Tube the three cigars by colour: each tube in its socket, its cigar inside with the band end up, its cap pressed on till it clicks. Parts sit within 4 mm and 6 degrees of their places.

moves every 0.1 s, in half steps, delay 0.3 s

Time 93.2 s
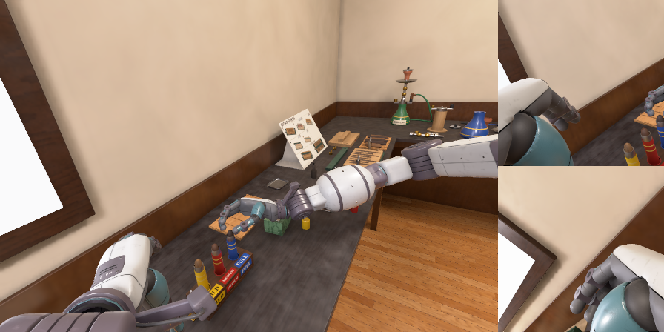C524 R476612392443504418418490556028t521534653i534582655m509582654e639591432 L457587321501589546548540422119t522514652i530370654m506370654e485577165

R511456512504496500500
R516442519510494502500t500498500i500502500m500502500
R525440526517488502500t500494500i500505500m500505500
R531450529524482503500t500493500i500507500m500507500
R535464532530478505500i500505500m500505500
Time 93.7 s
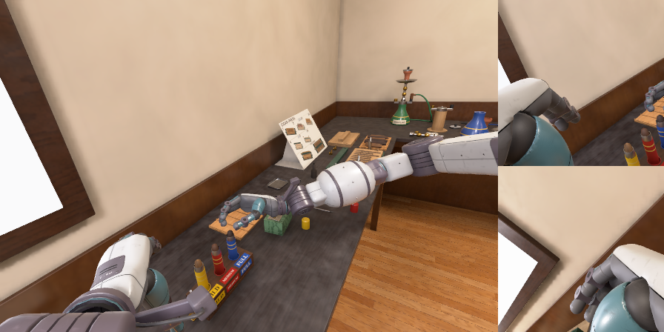C524 R478607393444505417417490555028t521534653i533582655m509582654e640587433 L457587321501589546548540422119t522514652i530370654m506370654e485577165

R539480532534476505500
R539492532534474505500
R539496532533474503500
R539500532535474502500
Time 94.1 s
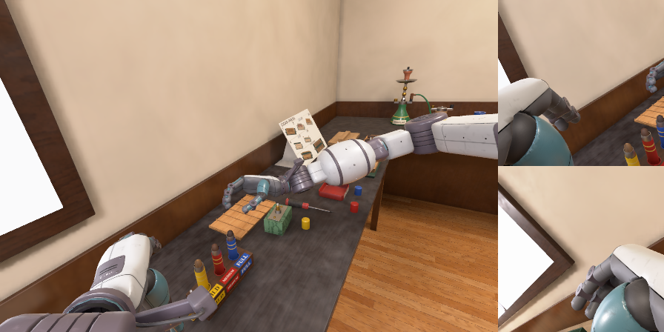C524 R483597397451515414413481546039t521529653i534588655m509588654e642569439 L457587321501589546548540422119t522514652i530370654m506370654e485577165

R538500530536476504500
R539504527534474505500
R539506527534474505500
R539508527534474505500
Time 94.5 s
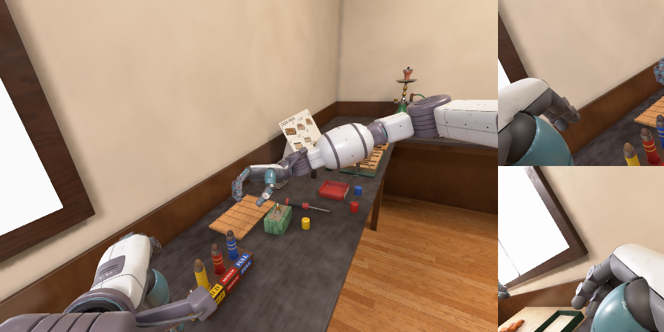C524 R492596404466534413408470524042t521527653i534589655m509589655e643556441 L457587321501589546548540422119t522514652i530370654m506370654e485577165

R539510527536474504500
R539512527535474502500
R537512528534476505500
R538516525534476505500
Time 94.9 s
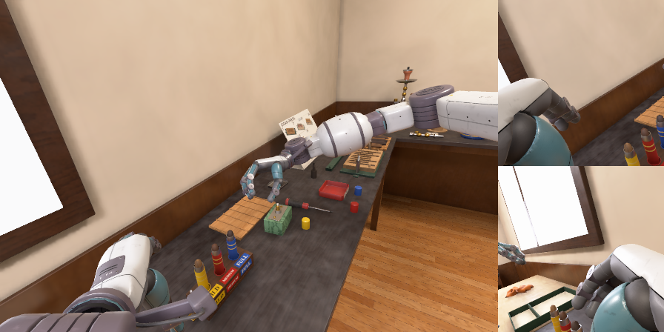C524 R502598411480557420407463497042t521527653i534589655m509589655e643550442 L457587321501589546548540422119t522514652i530370654m506370654e485577165

R540518524533474503500
R540516524533474503500
R540520524534476505500
R540522524534476505500e511476499
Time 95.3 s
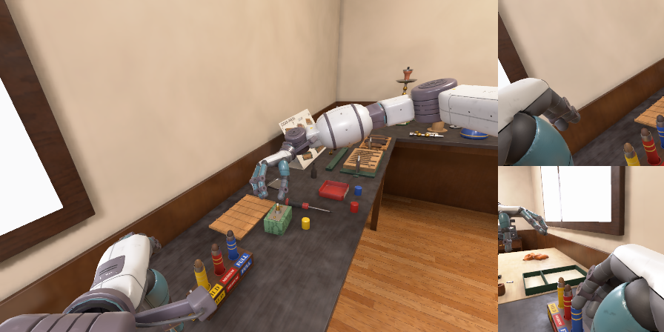C524 R509602416489573432411463475042t521527653i534589655m509589655e644545442 L457587321501589546548540422119t522514652i530370654m506370654e485577165

R542524523536476504500
R542526523536474504500
R541532522533474503500
R539536523533476503500
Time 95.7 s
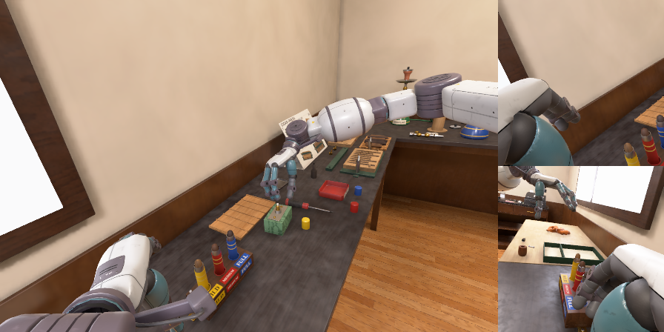C524 R519607423498589454419471449042t521527653i534589655m509589655e646541442 L457587321501589546548540422119t522514652i530370654m506370654e485577165

R542542523533476503500
R541552522531478504500
R537562519529480503500
R528566515522484502500
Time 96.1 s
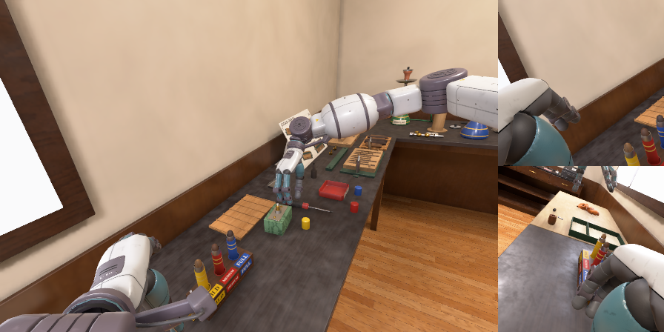C524 R528614429501597477431484429042t521527653i534589655m509589655e649539442 L457587321501589546548540422119t522514652i530370654m506370654e485577165

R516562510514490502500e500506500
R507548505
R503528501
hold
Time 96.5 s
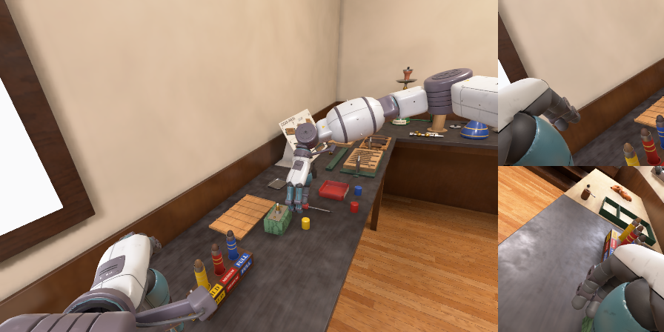C524 R535625434500600496441497419042t521527653i534589655m509589655e652540441 L457587321501589546548540422119t522514652i530370654m506370654e485577165

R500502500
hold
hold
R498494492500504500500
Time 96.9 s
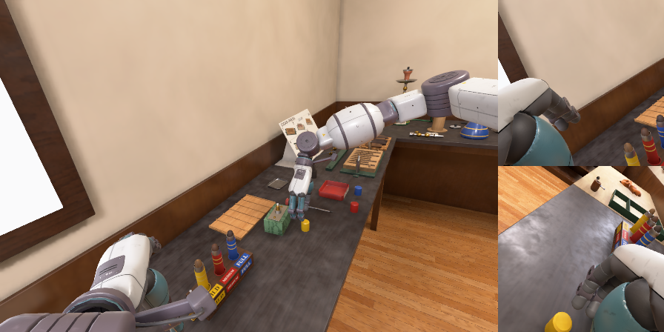C524 R537634435500600500444500417042t521527653i534589655m509589655e651541441 L457587321501589546548540422119t522514652i530370654m506370654e485577165

R495488482500510500500
R491484469500520500500
R488486459500528500500
R489496456500528500500
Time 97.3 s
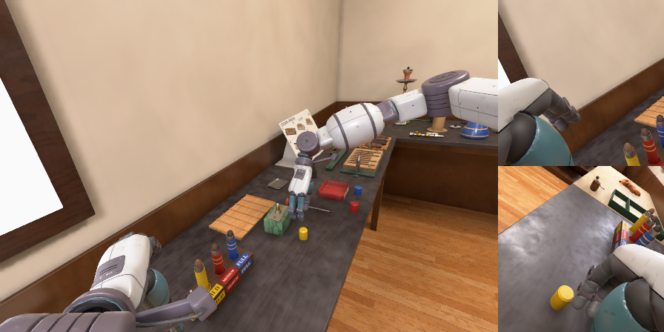C524 R536633434500600500443500418042t521527653i534589655m509589655e652541441 L457587321501589546548540422119t522514652i530370654m506370654e485577165

R490508463500524500500
R493516479501516502500
R497514490
R501510497500502500500
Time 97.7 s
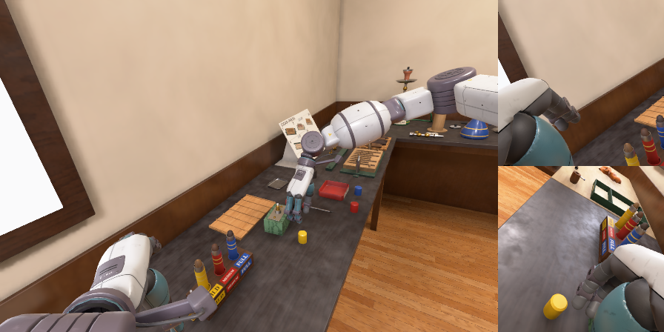C524 R535631428500600500431500427042t521527653i534589655m509589655e655539441 L457587321501589546548540422119t522514652i530370654m506370654e485577165

hold
hold
hold
hold
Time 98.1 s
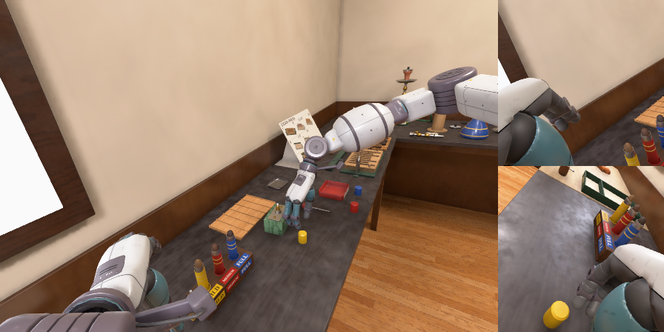C524 R533633424500600501425501434042t521527653i534589655m509589655e656539441 L457587321501589546548540422119t522514652i530370654m506370654e485577165

Re506520499
Re511528499
Re512534498
Re514536497
Re510532497
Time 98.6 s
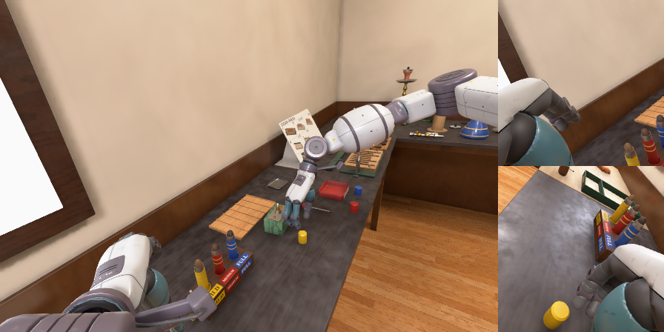C524 R533634424500600501424501434042t521527653i534589655m509589655e656540441 L457587321501589546548540422119t522514652i530370654m506370654e485577165

Re510530497
Re512532496
Re509532495
Re509532495
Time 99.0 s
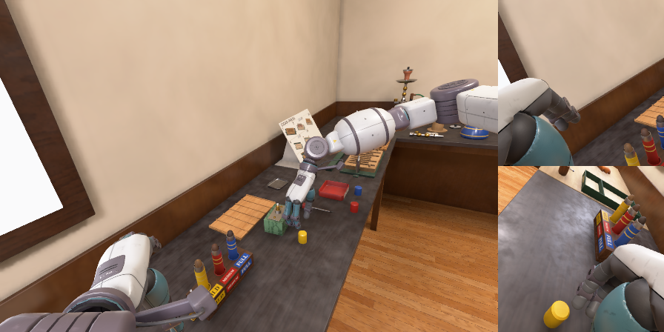C524 R533634424500600501424501435042t521527653i534589655m509589655e658547440 L457587321501589546548540422119t522514652i530370654m506370654e485577165

Re509532495
Re504532495
Re506530495
Re508532494
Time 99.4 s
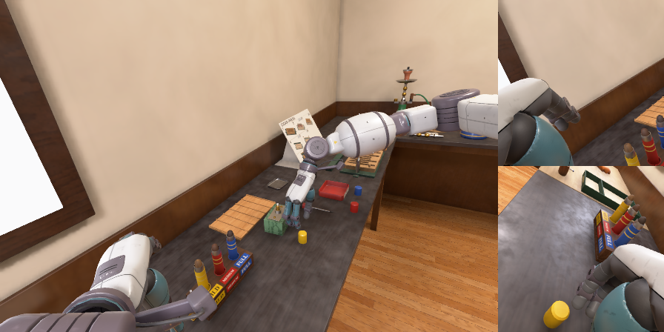C524 R533634424500600501424500435042t521527653i534589655m509589655e660554439 L457587321501589546548540422119t522514652i530370654m506370654e485577165

R500500500e508532494
Re503532494
Re503532494
Re503534492
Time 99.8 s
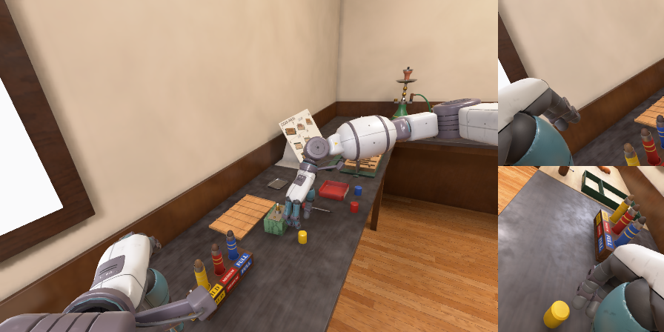C524 R533634424500600501424500435042t521527653i534589655m509589655e661561438 L457587321501589546548540422119t522514652i530370654m506370654e485577165

Re504536491
Re502536490
Re502538490
Re502536490
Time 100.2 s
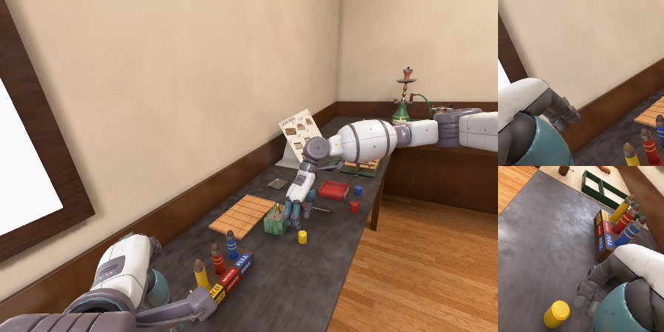C524 R533634424500600500424500435042t521527653i534589655m509589655e662568437 L457586321501589546548540422119t522514652i530370654m506370654e485577165

Re499538489
Re498540488
Re497542486
Re496544484
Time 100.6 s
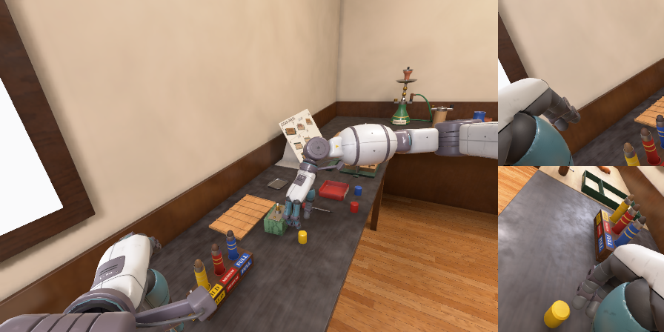C524 R533634424500600500424500435042t521527653i534589655m509589655e663575435 L457587321501589546548540422119t522514652i530370654m506370654e485577165

Re493546483
R500500500e493546483
Re491548482
Re489548479
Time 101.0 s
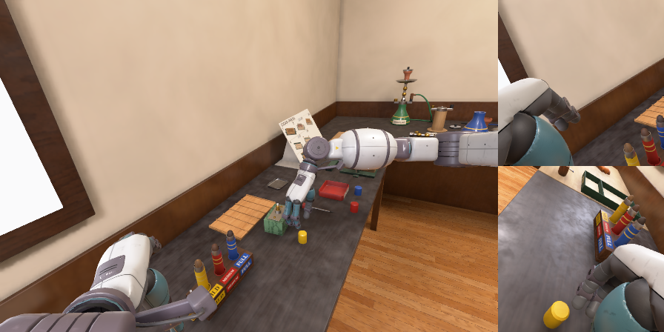C524 R533634424500600500424500435042t521527653i534589655m509589655e662584432 L457587321501589546548540422119t522514652i530370654m506370654e485577165

R497500499e486550478
R497500499502498499500e484550477
Re482554473
R500498500e481554472
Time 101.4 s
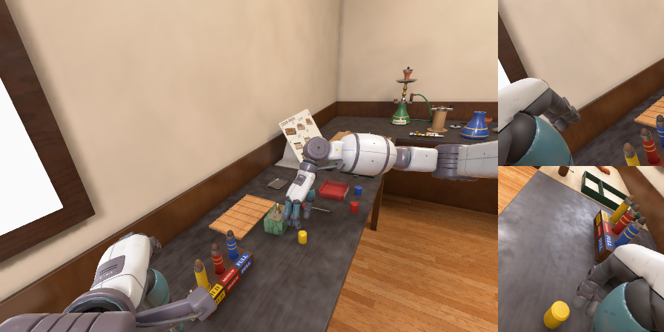C524 R533634424500600500424500435042t521527653i534589655m509589655e661594428 L457586321501589546548540422119t522514652i530370654m506370654e485577165

R500500500e480554470
Re476554467
Re473554465
Re470554464
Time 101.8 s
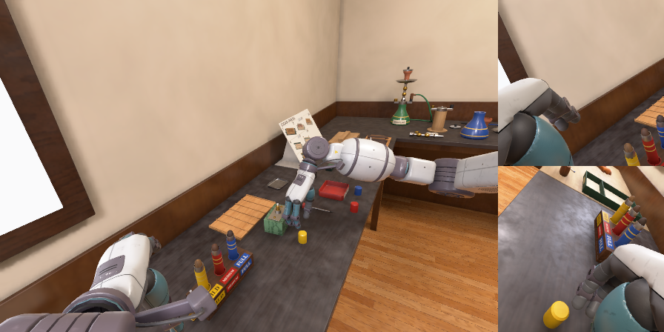C524 R533634424500600500425500434042t521527653i534589655m509589655e657605422 L457587321501589546548540422119t522514652i530370654m506370654e485577165

Re467552463
Re464550462
Re462548461
Re458548459
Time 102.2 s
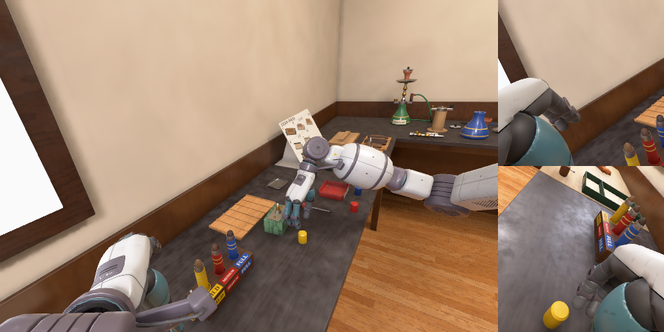C524 R533634424500600500424500434042t521527653i534589655m509589655e652617415 L457587321501589546548540422119t522514652i530370654m506370654e485577165

R497498499502502499500e463540463
R496496497502506499500e475528470
R498492496502514499500e489520479
R501488493500522500500
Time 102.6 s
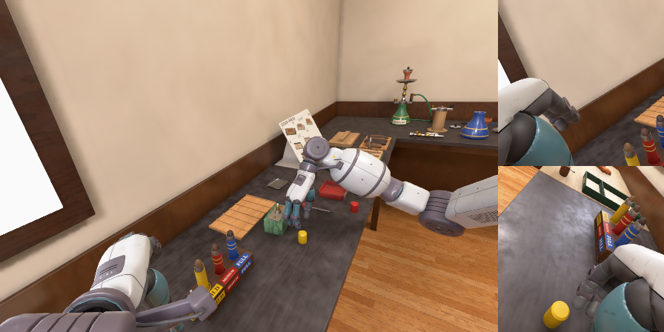C524 R534634424500600500424500435042t521527653i534589655m509589655e644627407 L457587321501589546548540422119t522514652i530370654m506370654e485577165

R499488489500528500500
R499486489500532500500
R498492488501534502500
R498498488503534501500
